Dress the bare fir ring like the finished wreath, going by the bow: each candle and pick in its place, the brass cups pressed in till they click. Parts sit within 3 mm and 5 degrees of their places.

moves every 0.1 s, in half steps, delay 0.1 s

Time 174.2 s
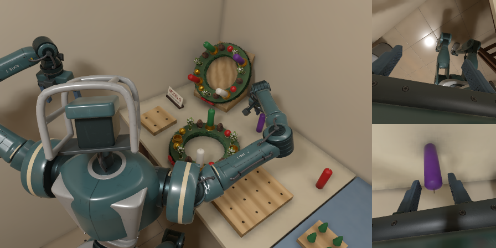C544 R590714486530590530428501570050e573657394 L391664444500600500598500482110e334627397

R500508500503500499500
hold
hold
R500500500500500500477
hold
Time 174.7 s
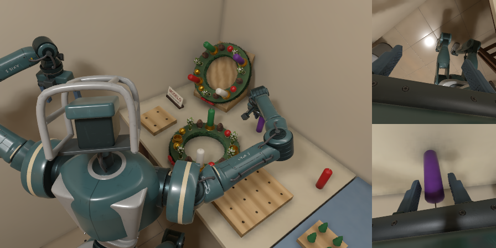C544 R590716486530590532428500570050e574658394 L391664444500600500598500482110e334627397

hold
hold
hold
hold
R501500498500500500497
hold
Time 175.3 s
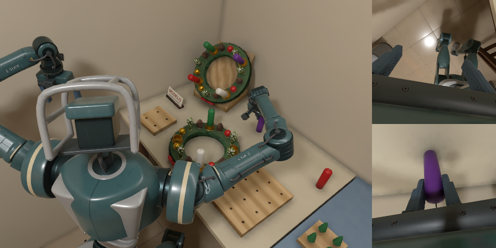C544 R590716486530590532428500570029e574658394 L391664444500600500598500482110e334627397

hold
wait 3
R500488500
R500472500
R493448496
R484430485
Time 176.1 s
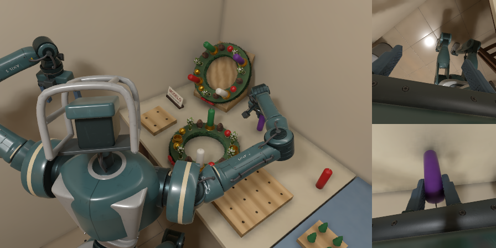C544 R589710486530590531428500570029e574656393 L391664444500600500598500482110e334627397

R469424466
R456432450
R447444438
R439454432
R436464429
